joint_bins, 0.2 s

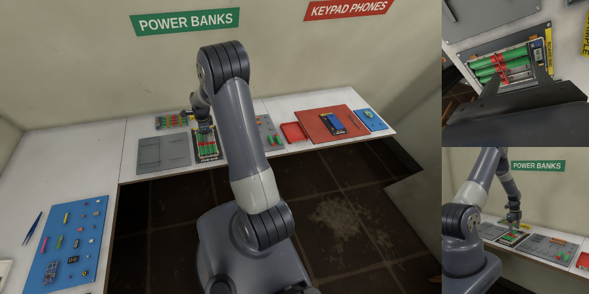R joints -5 52 82 0 46 -78, 548 44 838, 0 0 -100, 99 -11 0, 70. Torso joints 512. Base. Camera 9 132 1525, 53 -17 -83, -31 -95 0

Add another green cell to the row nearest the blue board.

141 122 139 128 123 115 171 128 128 128 128
